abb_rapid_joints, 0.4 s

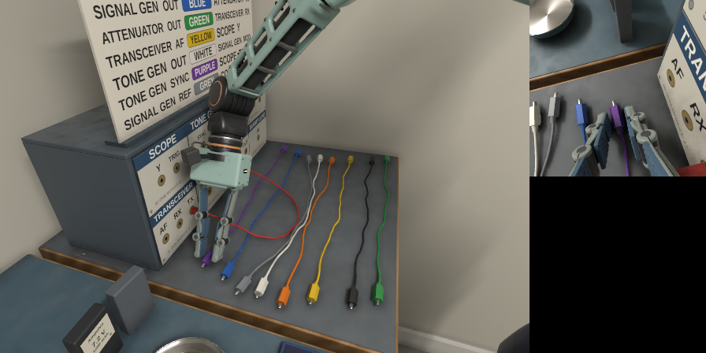R joints -7 65 -1 71 37 57 -126, 595 201 24, -15 47 -87, 95 31 1, 23. Torso joints 443. Camera 235 477 440, 54 -67 -51, -79 -62 -3
MoveAbsJ [-7.2,64.5,-1.2,70.7,36.8,56.9,-125.7], vmax, fine, tool0;
g_MoveTo 22.7;
Set_torso [443.3];

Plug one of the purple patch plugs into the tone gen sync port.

MoveAbsJ [-7.2,64.9,-1.1,70.6,36.8,56.7,-125.8], vmax, fine, tool0;
g_MoveTo 0.0;
